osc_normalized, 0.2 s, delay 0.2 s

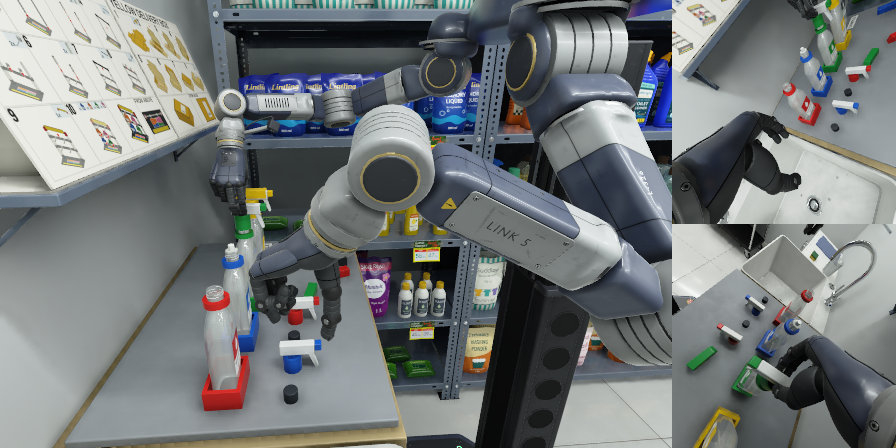R 570 -162 289, -1 -22 -98, 1 98 -22, 14, tips 15 31 124, 24 60 125, 6 60 125, -10 43 56, -22 41 51. L 407 311 301, 0 0 -100, -81 59 0, 57, tips 15 -11 125, 24 -83 126, 6 -83 126, -10 -40 66, -21 -39 59. Base. Camera 384 679 563, -5 -93 -36, -100 5 -1

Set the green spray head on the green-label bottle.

[0.001, -0.002, -0.001, -0.002, 0.002, -0.616, 0.99, 0.000, 0.000, 0.000, 0.000, 0.000, 0.000, 0.000, 0.000, 0.000, 0.000, 0.000, 0.000, 0.000, 0.000, 0.000, 0.000, 0.000, 0.000, 0.000, 0.000, 0.000, -0.19, 0.000, 0.000, 0.000, 0.000, 0.000, 0.000, 0.000, 0.000, 0.000, 0.000, 0.000, 0.000, 0.000, 0.000, 0.000, 0.000, 0.000, 0.000]
